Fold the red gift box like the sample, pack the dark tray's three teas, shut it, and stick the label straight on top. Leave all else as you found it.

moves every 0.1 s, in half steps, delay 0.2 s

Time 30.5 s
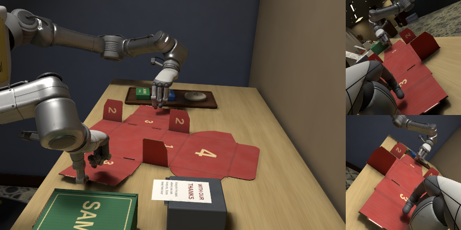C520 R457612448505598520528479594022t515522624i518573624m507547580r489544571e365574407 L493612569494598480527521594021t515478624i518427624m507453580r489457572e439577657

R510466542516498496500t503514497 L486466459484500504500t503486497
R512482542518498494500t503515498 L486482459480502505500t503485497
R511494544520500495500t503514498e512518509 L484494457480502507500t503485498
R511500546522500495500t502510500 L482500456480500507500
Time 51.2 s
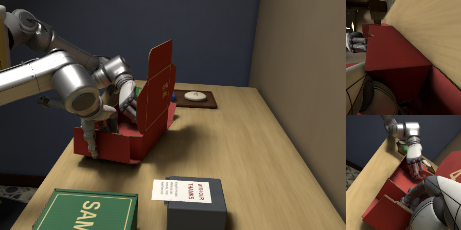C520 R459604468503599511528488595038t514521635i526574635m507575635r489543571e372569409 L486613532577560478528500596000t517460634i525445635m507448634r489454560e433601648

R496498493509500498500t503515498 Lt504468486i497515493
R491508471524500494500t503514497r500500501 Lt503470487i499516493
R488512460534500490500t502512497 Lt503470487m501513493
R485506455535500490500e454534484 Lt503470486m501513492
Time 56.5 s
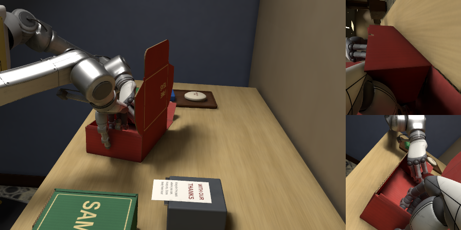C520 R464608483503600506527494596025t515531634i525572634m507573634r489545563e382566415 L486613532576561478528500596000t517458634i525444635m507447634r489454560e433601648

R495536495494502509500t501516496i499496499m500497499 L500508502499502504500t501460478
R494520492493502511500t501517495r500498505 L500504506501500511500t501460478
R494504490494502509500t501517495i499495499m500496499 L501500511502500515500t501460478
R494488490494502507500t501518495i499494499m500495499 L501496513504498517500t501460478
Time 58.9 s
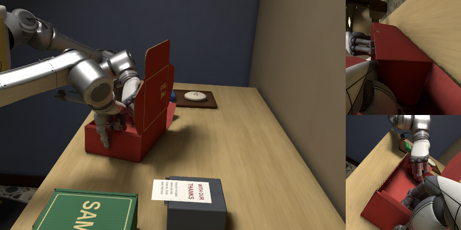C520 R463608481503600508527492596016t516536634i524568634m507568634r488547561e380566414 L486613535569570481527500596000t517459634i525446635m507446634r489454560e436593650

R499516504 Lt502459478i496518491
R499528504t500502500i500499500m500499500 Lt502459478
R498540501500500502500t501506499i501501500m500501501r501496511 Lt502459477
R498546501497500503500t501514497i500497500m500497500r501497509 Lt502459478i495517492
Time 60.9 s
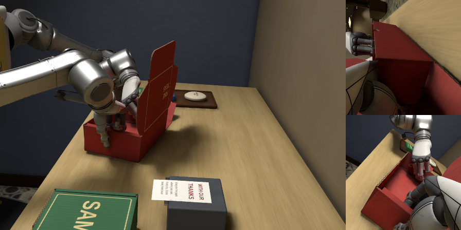C520 R463607481503600508526491596006t516537634i524559633m506559632r489548561e380566414 L486612535569570481527500596000t517459634i524446635m507446634r489454560e436593650

R498502500t503530487i499495497m500495497 Lt502459477
R498514500501504502500t502525491i499497499m500497499 Lt502459477
R498524500499504504500t502521492i500499499m500499499 Lt502459477
R500534500497502505500t501519494i500501501m500500499e507506506 Lt502459477
R502538499497502505500t502518494m500502500 Lt502459477
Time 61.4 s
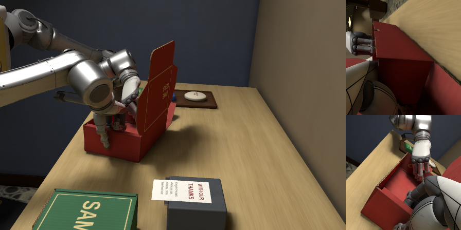C520 R463608481504600508526491596006t516537634i524559633m506559632r489548561e380567414 L486612535569570481527500596000t517459634i524446635m507446634r489454560e436593650

R500544498496502507500t502516495i500502501m500502502 Lt502459477
R500548498498502510500t502515495m500502501 Lt502459477
Rt501514496i501501500m500501501 Lt502459477
R499538498504504509500t501514496 Lt502459477
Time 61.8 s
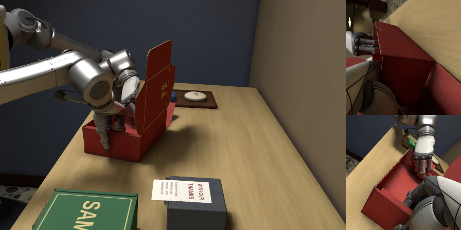C520 R463609481505600502526497597010t516536635i524562634m506562632r489547558e381565414 L486612535569570481527500596000t517459634i524446635m507446634r489454560e436593649

R499520498501504511500t501514496 Lt502459477
R499504498499502510500t501514496 Lt502459478
R500502500t501513497 Lt501459477i497515493
Rt501512497 Lt501459477
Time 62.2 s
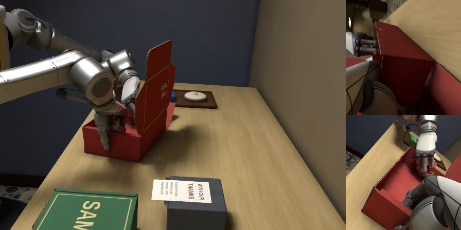C520 R463609481503600498527501596012t516535634i525563634m506563634r489546557e382564415 L486612535569570481527500596000t517459634i524446635m507446634r489454560e436593649

R498504501t501511497 Lt501459477
Rt501511497 Lt501459477
R498504501t501515495i499498499m500498499 Lt501459477
R496498501497502505500t503525491i499493498m500493497r500499503 Lt501459477
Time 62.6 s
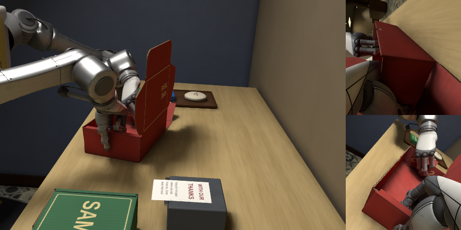C520 R463609481501600498527502596011t516536635i525564634m506564634r489547559e383563415 L486612535569570481527500596000t517459634i525446635m507446634r489454560e436593650

R493492502492502506500t504531487i498490496m500490495r500499502 Lt501459477
R493490502493502504500t503530487 Lt501459477
R493488502500502502500t503529487i499491497m499491496 Lt501459477
R494492499511500499500t503529487 Lt501459477i496514493
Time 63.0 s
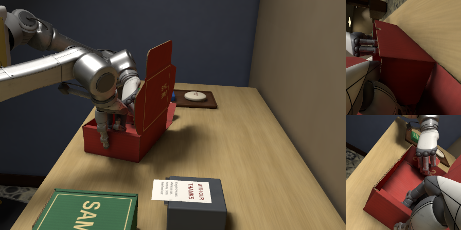C520 R463608481499600493527507596004t517540634i524561633m507561633r489547560e384562415 L486612535569570481527500596000t517459634i525446635m507446634r489454560e436593650

R495496495519500497500t503529487 Lt501459477
R498500493526502494500t503529487 Lt501459477i497516492
R498500493524502494500t503529487i498491496r500499499 Lt501459477i499518491
R497498495517502496500t503530486 Lt501459477i498516492
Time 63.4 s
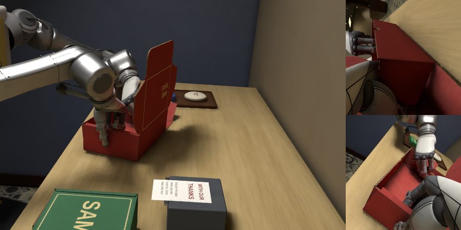C520 R462607481501600500527499596004t517540634i525560634m506560633r489547561e382563414 L486612535569570481527500596000t517459634i521446635m507446634r489454560e436593650

Rt503530486r500499499 Lt501458477i495510496
Rt503530486 Lt501458477i496512494
R500500498t502530486 Lt501459477i497515493m497521486
R500502498t502528488i499493497m500494497 Lt501459477
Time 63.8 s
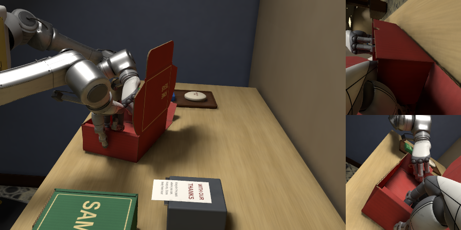C520 R462607481503600509527491596004t517540634i525560633m506560633r489548561e379566413 L486612535569570481527500596000t517459634i524446635m507446634r489454560e436593650

R500514500502502500500t501523491i499496498m500496498 Lt501459477i498517492
R500528500500502502500t500520493i499498499m500498499 Lt501459477i501520490
R500536500497502503500t500518494i500499500m500499500 Lt501459477i499517491
R498544500496504507500t502517494 Lt501458477i497512495
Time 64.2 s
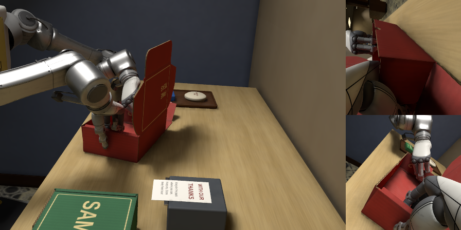C520 R462608481504600508526492596005t517539635i524560633m506560633r489548560e379566413 L486612535569570481527500596000t517459634i524446635m507446634r489454560e436593650

R498550500496504509500t502515495i501500500m500501500 Lt501458477
R498556500496502509500t501514495i500501500 Lt501458477i496511495
R499552498t501514496 Lt501458477
R497540495502502509500t502515496m500501500 Lt501459477
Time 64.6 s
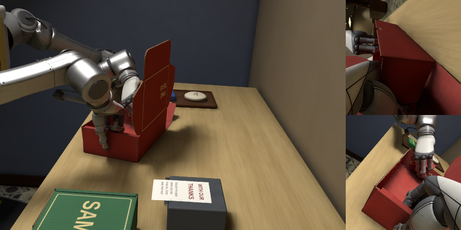C520 R462609481504600501527498596007t516537635i525560633m506560633r489547558e380566414 L486612535569570481527500596000t517459634i527446635m507446634r489454560e436593649

R495520495501502511500t502515496e505500503 Lt501459477i496513494
R497504497501502511500t502514496i500501500e509490504 Lt501459477
R496504499t501513496 Lt501459477i497514493
R498504500t501512496 Lt501459477i498516492
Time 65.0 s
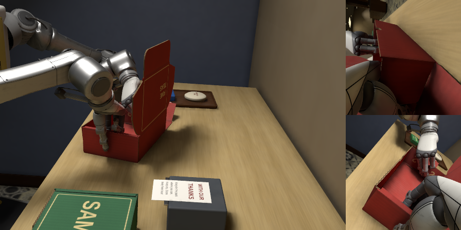C520 R462609481503600497527502596007t516538635i525561634m506561633r489547558e382564414 L486613535569570481527500596000t517459634i524446635m507446634r489454560e436594649

Rt501512496 Lt501459477i498515493
R498498501500500500500t501511496 L498498501500500500500t501459477i498516493
Rt501511496 Lt500459477
Rt501510497 Lt500458477i496511495
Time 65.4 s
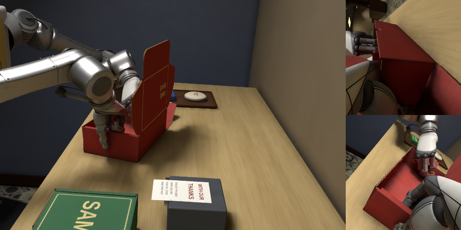C520 R462609481501600498527502596007t517539634i525562634m506561633r489547559e382563414 L486613535569570481527500596000t517459634i524446635m507446634r489454560e436593649

Rt501510497i500499500 Lt501458477i496509496
Rt501510497 Lt501458477i496511495
Rt501509498 Lt501459477i496513494
Rt501509498 Lt501459477i496512494
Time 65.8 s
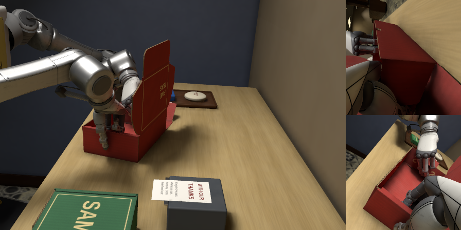C520 R462609481502600497527502596006t517540634i525563634m506562633r489547559e382563414 L486613535569570481527500596000t517459634i526446635m507446634r489454560e436593650

R498504500501502502500t501509497 Lt501459477i496513494
R498506500503502505500t501509497 Lt501459477
R498508500503502505500t501509497 Lt501459477
Rt501510497 Lt501459477
Rt501510497 Lt501459477
Rt501510497 Lt501459477
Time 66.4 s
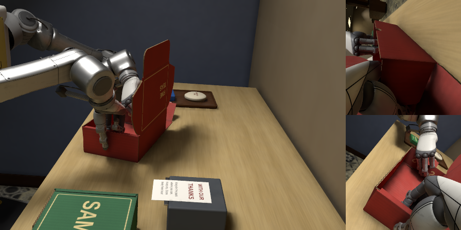C520 R462609481501600498527502596007t517539634i525562634m506562633r489547559e382563414 L486612535569570481527500596000t517459634i526446635m507446634r489454560e436593650

Rt501514495i499497499m500497499r500499502 Lt500468485i497510496m498516490
Rt503527489i498491497m500491496r500499503 L500496500502500509500t499488496i499503499m499506497
Rt505539479i498484493m499485492 L501494502504500517500t500501500i500499500m501500500
Rt505540478i498484493r500499502 L501494504505500520500m500499500
Rt505541478i497484493m499485492r500500501 L499494504505502520500m500501500
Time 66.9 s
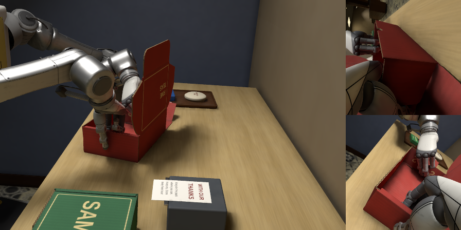C520 R462609481501600498527502596004t517540634i524561634m507561633r489547559e382563414 L486612535566573482527500596000t517460634i526445635m507446634r489454560e437592650

R498508500503502505500t505540478 L500496502505502514500m500501500
Rt505540478 Lt500500499i500498500m500499499
Rt505540478i498484493 Lt499504499i500493500m500493499r500501502
Rt505540478 Lt499505499i500491500m500489499r500501505
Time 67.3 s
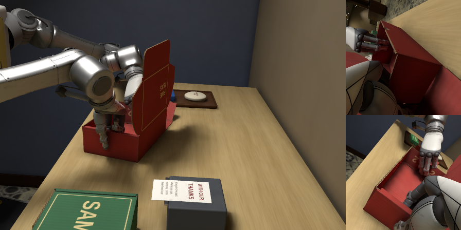C520 R462609481501600498527502596003t517541634i524560634m508560633r489547559e382563414 L486612536557580484528500596001t516462634i526444635m507445635r489454560e440586649

Rt505540478 Lt499504500m500492501r500501506
Rt505540478 L500494500500498502500t500501500i500496500r500501506
Rt505540478 L502470500504498516500t500502500i500496500m500497501r500501505
Rt505540478 L504444501507500529500i500496500r500501504
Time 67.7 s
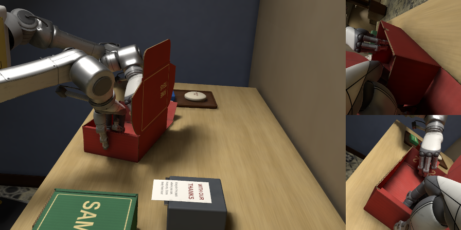C520 R462609481501600498527502596003t517541634i524561634m508560633r489547559e382563414 L486612536557581484528500596015t516466634i526435635m507434634r489455566e440585649

Rt505540478 L500434506507502537500m500497500
Rt505540478m498485492 L497442514504502540500
Rt505540478 L492452523500502541500t500501501r500500501
Rt505540478 L489460528498504541500
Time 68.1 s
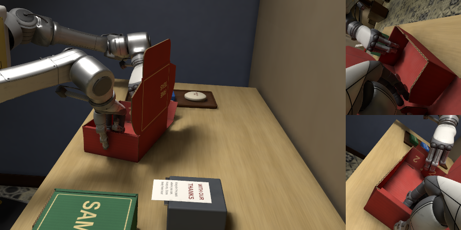C520 R462609481501600498528502596003t517541634i524561634m508560633r489547559e382563414 L485602537539591487528502596020t516468633i526431635m507431635r489456571e445575647

Rt505540478 L490464532496504540500
Rt505540478 L493468537494504538500i500499500m500499500
Rt505540478 L498476549492504533500
Rt505540478 L504488565487502528500t500501500i500498500m500498500
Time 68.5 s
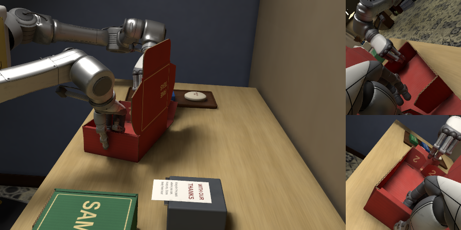C520 R462609481501600498528502596003t517541634i524561634m509560633r489547559e382563414 L482594543512598484529512595022t515469634i526431635m507431635r489456571e446567648

Rt505540478m496484492 L516500584482502522500t500503500i500497500m500497500
Rt505540478 L522512599477502517500t500501500i500498500m500499500
Rt505540478 L530518609474500512500t499504499i500496500m500497500
Rt505540478 L529520604475500510500
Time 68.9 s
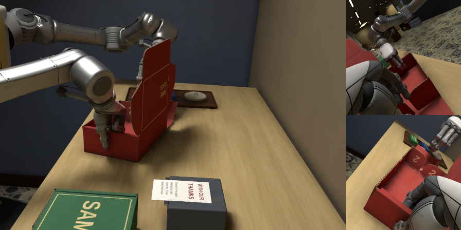C520 R462609481501600498528502596003t517541634i524561634m508560633r489547559e382563414 L483592557494596473527527592026t515470634i526428635m507428635r489456571e442569655

Rt505540478 L520514569484500506500t500502500
Rt505540478 L508508527493500502500
Rt505540478
Rt505540478m499485491
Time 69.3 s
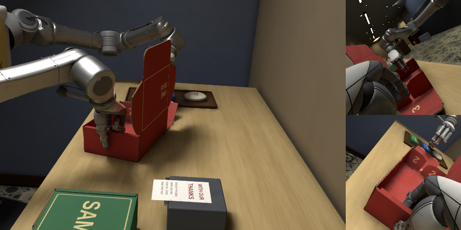C520 R462609481500600498527502596003t517541634i524561634m507560633r489547559e382563414 L488595574489590459525543587032t515473634i526425635m507426635r489456571e434574664

Rt505540478
Rt505540478
Rt505540478m496484491 L499500498
Rt505540478 L499500496
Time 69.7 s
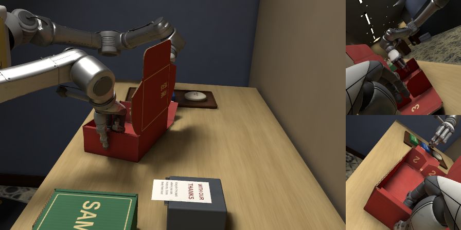C520 R462609481500600498528502596003t517541634i524561634m510560633r489547559e382563414 L488595574489590459525543587032t515473634i526425635m507426635r489456571e434575664

Rt505540478
Rt505540478
Rt505540478
Rt505540478
Rt505540478 L501514496
Rt505540478 L507540489500504500500
Rt505540478 L505556479500506500500e513526472
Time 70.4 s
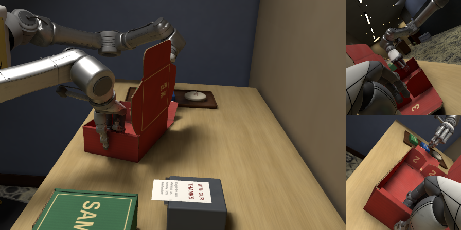C520 R462609481501600498528502596003t517541634i524560634m510560633r489547559e382563414 L488595573489590459525543587031t515473634i526425635m507426635r489456571e434575664

Rt505540478m496483490 L498554467
Rt506540478 L488544458502502499500
Rt506540478m498484491 L484540450
Rt505540478m501486493 L482530450
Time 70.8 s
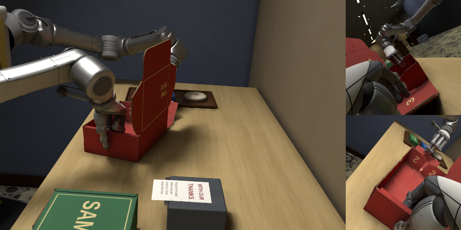C520 R462609481500600498528502596003t517541634i524561634m508560633r489547559e382563414 L489605569487590459528543586032t515473634i526425635m507426635r489456571e435580660

Rt505540478m503487494 L484520457
Rt505540479 L485508461502500499500
Rt505540479m500485492 L488498466507500496500t500501500
Rt505540479 L489488468516500494500
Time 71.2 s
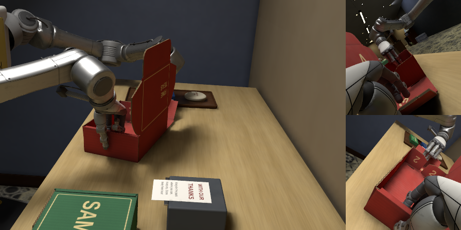C520 R462609481500600498527502596003t517541634i524561634m505560633r489547559e382563414 L486612560487591460528542586032t515473634i526425635m507426635r489456571e437584656

Rt505540478 L489480472525500492500
Rt505540479m502486493 L489472477527500490500t501494499e528452480
Rt504540479 L492468482525500492500t502491499e525452482
Rt504540478m501486492 L492466482522500493500t502488499
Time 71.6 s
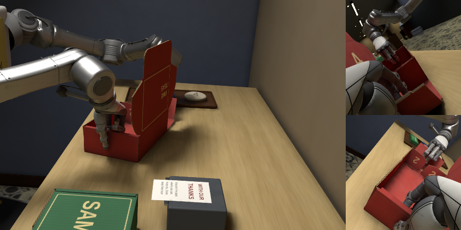C520 R462609481500600498527502596003t517541634i524561634m503560633r489547559e382563414 L484611554491595470530531590039t513481635i526425635m507426635r489456571e440581653

Rt504540479m499485492 L492468482518500492500t502487499
Rt504540479 L491470477518500492500t502486498
Rt504540479m502486493 L490476473520500493500t502487498
Rt504540478m504487493 L492484482t502488498
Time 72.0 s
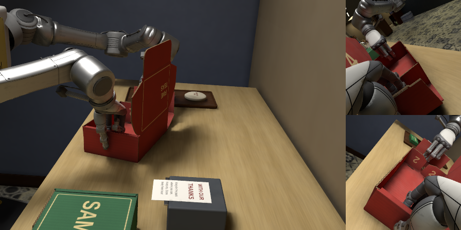C520 R462609481500600498528502596003t517541634i524561634m504560633r489547559e382563414 L483605552496599486531514594037t514479635i526425635m507426635r489456571e444572650

Rt503540479 L499494504498500501500t502488498
Rt503540479m498485492 L506506526480500507500t502488498
Rt503540478m497484491 L510512540468500511500
Rt503540479 L513508547466500512500
